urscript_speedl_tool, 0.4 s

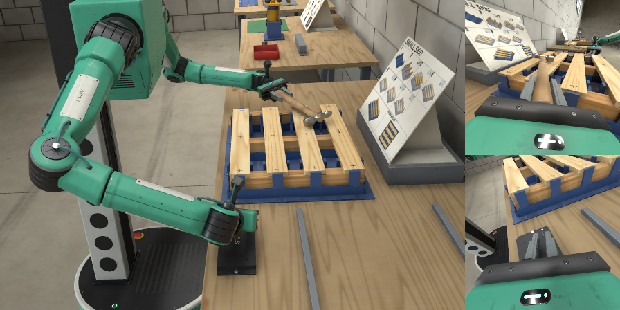R -14 705 1068, 24 46 85, 96 1 -28, 14. L 157 642 1748, 39 1 -92, -91 17 -38, 32. Base. Camera 749, -3 45 89, 100 6 0

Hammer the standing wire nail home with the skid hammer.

speedl(in_tool([0.000, 0.000, 0.000, 0.00, 0.00, 0.00]), a=5) # right
rq_move(223) # right
speedl(in_tool([-0.019, -0.006, 0.000, -0.02, 0.01, -0.53]), a=5) # left
rq_move(255) # left
set_base([0.000, 0.000, 0.000])
